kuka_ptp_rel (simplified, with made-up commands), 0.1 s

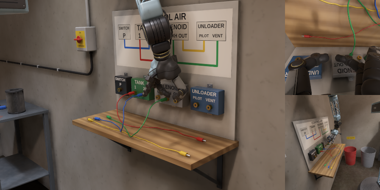R joints 23 66 -24 110 -65 -36 -35, 578 -394 155, 39 -1 -92, 28 95 11, 16, tips 0 -22 157, 30 115 166, 0 18 160, -30 117 163. Torso joints 862. Camera -527 -886 433, 85 48 -21, 48 -88 -3

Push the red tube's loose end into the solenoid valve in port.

PTP_REL {A1 2.11, A2 1.51, A3 -0.45, A4 -2.07, A5 -1.15, A6 -1.39, A7 -0.67}
GRIP(16.0)
